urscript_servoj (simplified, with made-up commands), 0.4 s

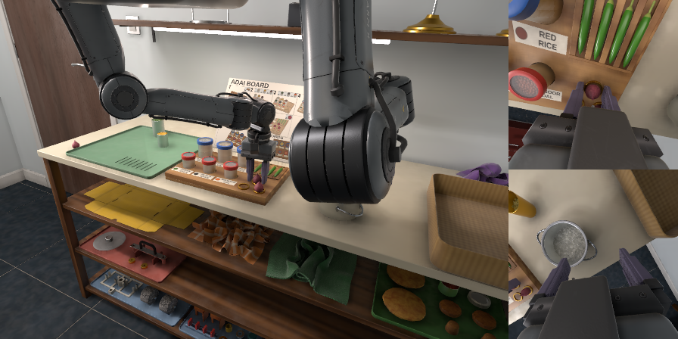R joints -29 13 14 124 -43 -74 64, 315 -337 958, 32 -13 -94, -39 -92 0, 94. L joints 5 -6 -39 75 14 -83 31, 376 -21 845, 0 0 -100, 10 -100 0, 36. Torso joints 617. Base. Camera -416 -372 1289, 82 38 -43, 43 -90 3
right: servoj([-0.5148, 0.2224, 0.2401, 2.1709, -0.7542, -1.2838, 1.1127])
right: rq_move(0)
left: servoj([0.0854, -0.1081, -0.6826, 1.3149, 0.2474, -1.4445, 0.5397])
left: rq_move(158)
set_torso([0.617])
set_base([0.000, 0.000, 0.0000])

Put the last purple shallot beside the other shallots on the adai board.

right: servoj([-0.5148, 0.2229, 0.2391, 2.1709, -0.7533, -1.2838, 1.1129])
left: servoj([0.0809, -0.0913, -0.6969, 1.3797, 0.2634, -1.4969, 0.5480])
left: rq_move(142)
